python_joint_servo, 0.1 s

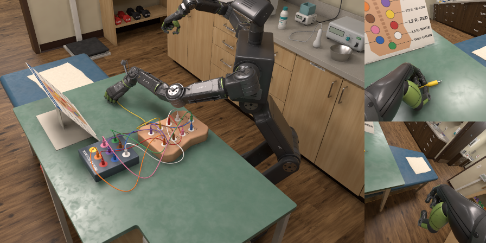R joints 97 72 -75 112 72 -84 48, 481 -351 1108, 0 1 -100, 99 -17 0, 11, tips 18 28 106, 18 66 108, 6 43 74, -10 40 66, -21 39 59. L joints 68 2 -66 45 21 -63 101, 725 39 897, 31 -33 -89, -72 -69 0, 0, tips 18 -36 107, 19 -53 108, 7 -43 74, -10 -40 66, -22 -39 59. Torso joints 432. Base. Camera 100 1520 1989, 13 -77 -62, -98 -17 1
right.servo_j([1.687, 1.262, -1.315, 1.951, 1.260, -1.466, 0.838])
right.gripper.move(0.011)
right.move_thumb(0.018, 0.028, 0.106)
right.move_index(0.018, 0.066, 0.108)
right.move_middle(0.006, 0.043, 0.074)
right.move_ring(-0.010, 0.040, 0.066)
right.move_little(-0.021, 0.039, 0.059)
left.servo_j([1.187, 0.034, -1.161, 0.786, 0.368, -1.106, 1.769])
left.gripper.move(0.000)
left.move_thumb(0.018, -0.036, 0.107)
left.move_index(0.019, -0.053, 0.108)
left.move_middle(0.007, -0.043, 0.074)
left.move_ring(-0.010, -0.040, 0.066)
left.move_little(-0.022, -0.039, 0.059)
torso.move(0.432)
base.move(0.000, 0.000, 0.000)

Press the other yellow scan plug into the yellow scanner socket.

right.move_little(-0.022, 0.039, 0.060)
left.servo_j([1.185, 0.033, -1.162, 0.781, 0.368, -1.102, 1.769])
left.move_thumb(0.019, -0.046, 0.102)
left.move_index(0.021, -0.043, 0.102)
left.move_middle(0.007, -0.043, 0.071)
left.move_ring(-0.010, -0.040, 0.063)
left.move_little(-0.021, -0.039, 0.056)
